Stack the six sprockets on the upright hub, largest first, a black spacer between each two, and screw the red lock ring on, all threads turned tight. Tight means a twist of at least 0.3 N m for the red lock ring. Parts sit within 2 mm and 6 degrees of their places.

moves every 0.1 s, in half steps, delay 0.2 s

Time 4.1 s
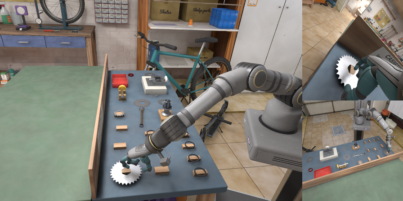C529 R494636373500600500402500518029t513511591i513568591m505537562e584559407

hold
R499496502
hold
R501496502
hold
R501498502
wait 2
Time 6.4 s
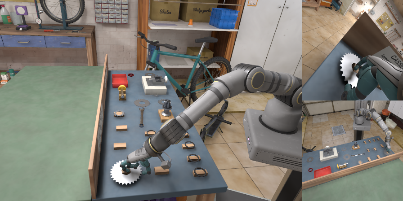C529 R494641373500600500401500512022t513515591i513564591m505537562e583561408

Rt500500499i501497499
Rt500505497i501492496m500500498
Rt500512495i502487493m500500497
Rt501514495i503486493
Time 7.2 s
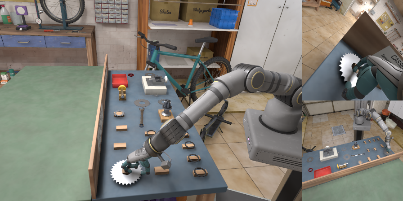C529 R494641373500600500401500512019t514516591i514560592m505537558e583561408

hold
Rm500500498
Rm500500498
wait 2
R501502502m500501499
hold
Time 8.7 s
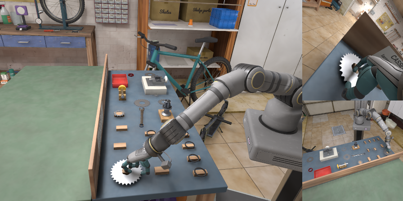C529 R494641374500600500401500512020t514516591i515560592m505538553e583561408

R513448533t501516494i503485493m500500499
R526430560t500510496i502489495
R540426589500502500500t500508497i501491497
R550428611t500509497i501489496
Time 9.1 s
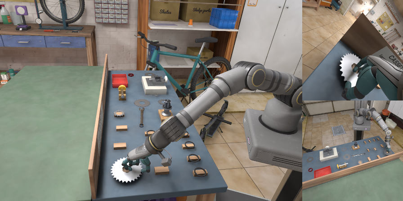C529 R495636376500600500401500512019t514517591i514560592m505538553e585554410

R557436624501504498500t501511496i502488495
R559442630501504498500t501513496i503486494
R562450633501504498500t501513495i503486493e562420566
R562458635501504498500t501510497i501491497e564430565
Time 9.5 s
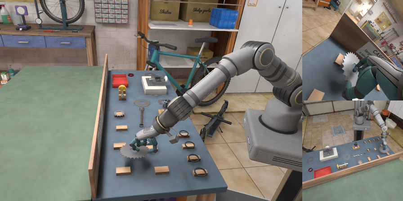C529 R502626392500600500401500513011t514522589i515553590m505538552e592538419

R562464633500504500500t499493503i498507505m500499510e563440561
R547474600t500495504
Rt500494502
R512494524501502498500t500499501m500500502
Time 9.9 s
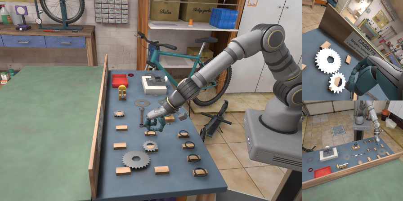C529 R511619412500600500401500515001t514528588i516548589m506536557e602528429

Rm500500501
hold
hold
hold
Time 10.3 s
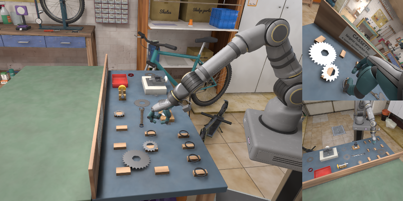C529 R513618417500600500401500516007t514525590i515554592m506536562e603527430

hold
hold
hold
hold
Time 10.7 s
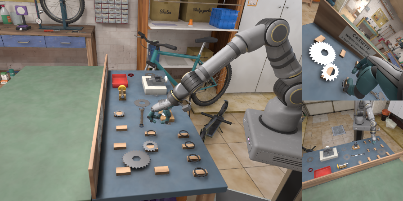C529 R513618417500600500401500516007t514525590i515554592m506536562e603527430

hold
R496488493498496501500t500497500i500502500
R489480480498492501500t499492501i499508500
R476492453493480502500t499487501i498513500
R463514428491470503500t498488501
R457544414488460507500t498492500i499507500
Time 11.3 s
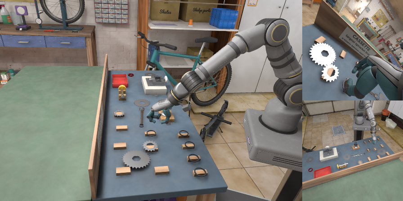C529 R512616415500600499401500514014t514521591i514559592m506536562e603527431

R455564413485456508500
R461584421485454508500
R466594433486456506500t501500500
R475590451488466505500
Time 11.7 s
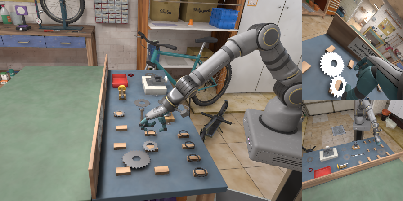C529 R506623402498600493400498494028t512511591i513568592m506536562e594536433

R484574470491476503500
R494548486
hold
R500510500
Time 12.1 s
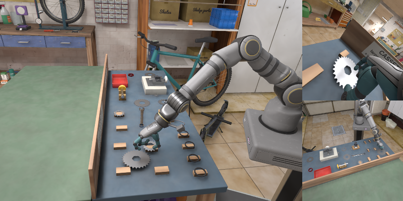C529 R502636395498599487403495476028t513511591i513568592m506536562e586546436

hold
hold
hold
hold
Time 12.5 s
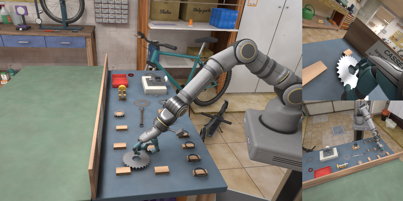C529 R502638394498599486403494475028t513511591i513568592m506536562e586547436

R500506500
R498514499
R499520498
R499522498
R501518498
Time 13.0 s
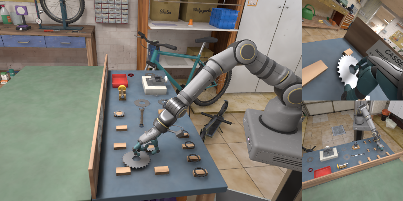C529 R502640394498599486403494475028t513511591i513568592m506536562e585548435

R500516500
hold
hold
hold
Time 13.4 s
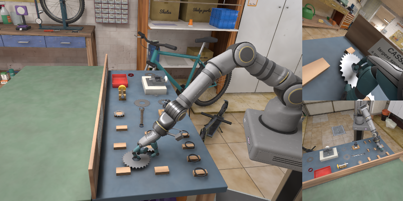C529 R502643393498599486403494475028t513511591i513568592m506536562e584550434

hold
Rt500503500i500497500
Rt501509500i501491500
Rt502512500i502488500
Ri501489499
Rt500503499i500498498
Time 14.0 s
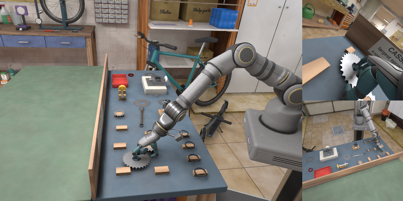C529 R502643393498599486403494475021t513516591i513563592m506536562e584550434

Rt499500497i500496497m500500498
Rt499502497i501493497
Rt500505498i501492498m500500497
hold
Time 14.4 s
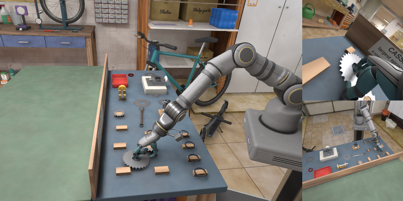C529 R502643393498599486403494475019t513516591i514560591m506537561e584550434

Rt501507498i502492498m500500498
Rt501509497i502490497m500500498
Rm500500498
Rt500510497i501489496
hold
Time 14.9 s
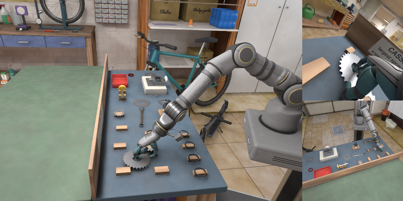C529 R502643393498599486403494475019t514516591i515559592m506537558e584550434

Rt501512496i502488495m500500499
hold
hold
R502484501t501514495i502487494m500501498
